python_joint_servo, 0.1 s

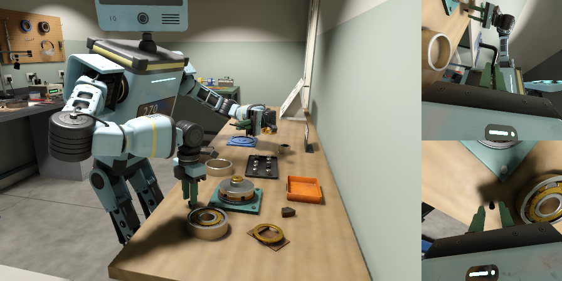R joints 87 60 -86 122 -107 83 1, 388 -265 39, 1 0 -100, 88 -47 1, 31. L joints 60 43 -49 92 -34 77 5, 418 118 183, -36 -93 0, 1 0 100, 6. Torso joints 468. Base. Camera 773 -982 478, -38 87 -30, 92 40 0
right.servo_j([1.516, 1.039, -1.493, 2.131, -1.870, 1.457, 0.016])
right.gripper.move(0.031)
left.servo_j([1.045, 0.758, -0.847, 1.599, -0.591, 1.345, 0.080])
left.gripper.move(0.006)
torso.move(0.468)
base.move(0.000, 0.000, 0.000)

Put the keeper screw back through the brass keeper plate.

right.servo_j([1.498, 1.035, -1.501, 2.122, -1.892, 1.439, 0.015])
left.gripper.move(0.000)
